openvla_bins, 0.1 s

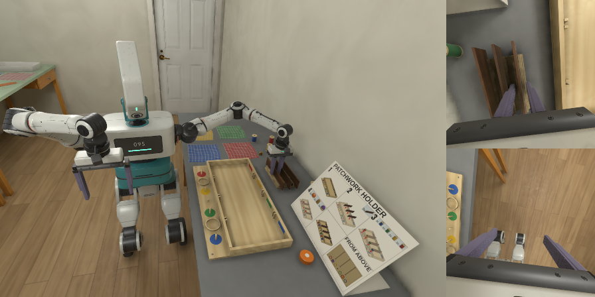R -395 152 790, -7 84 53, -96 9 -27, 128. L 291 130 1272, -7 84 54, -98 6 -21, 30. Base. Camera 803, 7 -84 -53

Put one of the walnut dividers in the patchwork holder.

128 128 128 128 128 128 255 128 128 128 128 128 128 1 128 128 128
